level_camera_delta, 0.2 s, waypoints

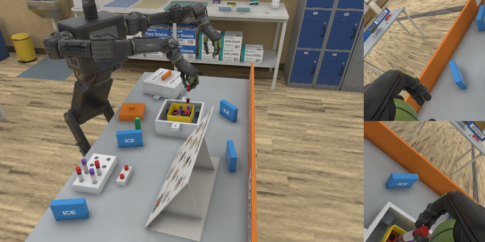R 25 652 1248, -6 100 0, 98 6 -20, 9, tips 15 33 124, 24 56 126, 6 59 125, -10 42 56, -22 42 51. L 145 570 1458, 0 100 0, -77 0 64, 30, tips 15 -24 125, 23 -69 126, 6 -69 125, -10 -40 66, -22 -39 59. Base. Camera 865, -1 57 82, 100 1 0

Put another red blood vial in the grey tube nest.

R506533505500500499491t501511497i499495498m500494498r500500500l501500500 L500500500500500500501t500500500m500500500l500500500 B500500500
